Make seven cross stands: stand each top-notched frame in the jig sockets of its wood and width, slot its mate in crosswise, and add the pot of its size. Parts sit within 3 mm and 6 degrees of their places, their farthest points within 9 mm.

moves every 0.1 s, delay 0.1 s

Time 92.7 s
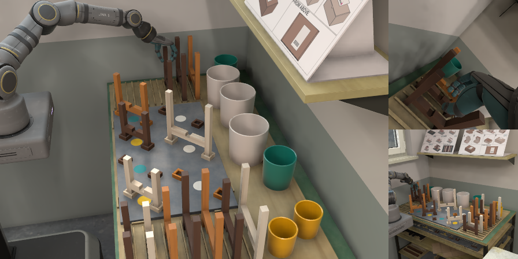C537 R469702627510599502598490518023t513521605i520557605m505557605e377636575

R500548499
R500538499
R500529499
R500521499
R500515499
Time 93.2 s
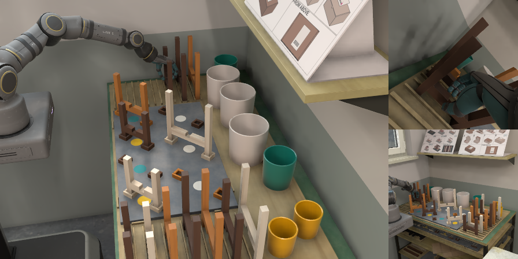C537 R469720627510600502598490518023t513521605i520557605m505557605e379647577

R500508499
hold
hold
Rt500504500i500498500m500497500
Rt500506500i500496500m500495500
Rt500506500i500496500
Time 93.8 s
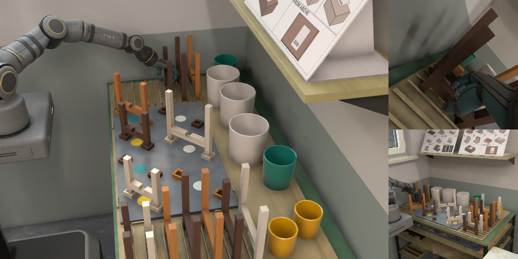C537 R469723627510599502598490518021t513523605i520556605m505556605e379649577

Rt500505500i500496500m500495500
Rt500500499i500496500m500499500
Rt500501499i499500500
Rt501509497i499498499m500496498
Rt502517495i499495498m500493497
Rt502520493i499492497m500491496
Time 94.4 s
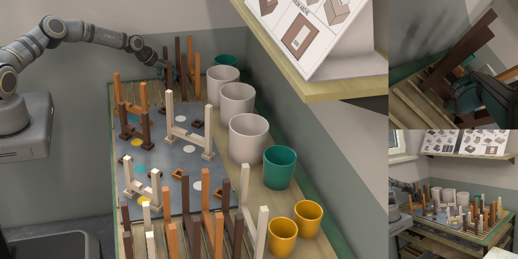C537 R469723627510599502598490518014t513526604i520553605m505553605e379649577

Ri499491497
hold
hold
R500493499t501517494m499490496
R499486499
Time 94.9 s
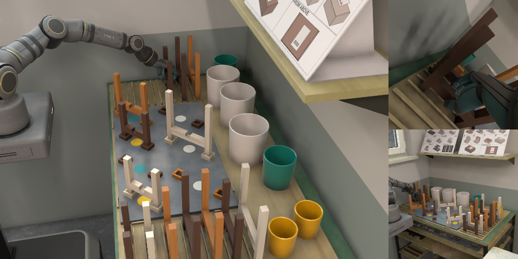C537 R469723627510599502598490518012t513528604i520552605m506552605e379649577

R497476499
R494468498
R495454497
R498443494500499500500e490467493
R502436488499498500500
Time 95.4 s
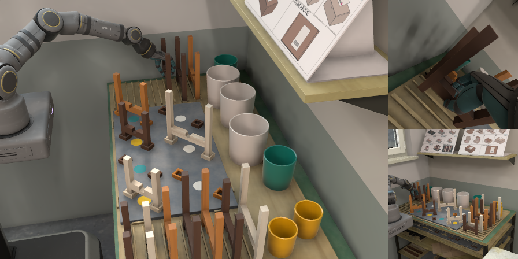C537 R468713626510599502598490518012t513528604i520552605m506552605e377641577

R505435481499497500500
R507437471500495500500
R508441463500494501500
R508448454500492501500
R508455448499491501500
